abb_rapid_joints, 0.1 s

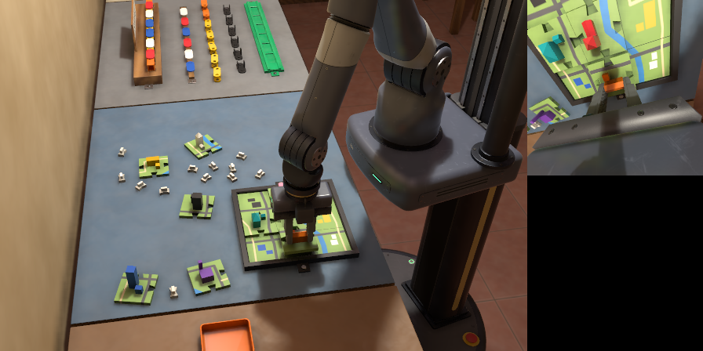R joints -25 43 109 0 28 127, 385 152 896, 0 0 -100, -98 21 0, 31. Torso joints 589. Base. Camera 753 916 1768, -27 -71 -64, -93 36 -1
MoveAbsJ [-24.8,43.1,109.0,0.4,27.8,126.8], vmax, fine, tool0;
g_MoveTo 30.7;
Set_torso [588.8];
Set_base [0.0,0.0,0.0];

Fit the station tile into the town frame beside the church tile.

MoveAbsJ [-24.7,43.4,109.0,0.4,27.5,126.7], vmax, fine, tool0;
g_MoveTo 0.5;
Set_base [0.0,0.1,0.0];
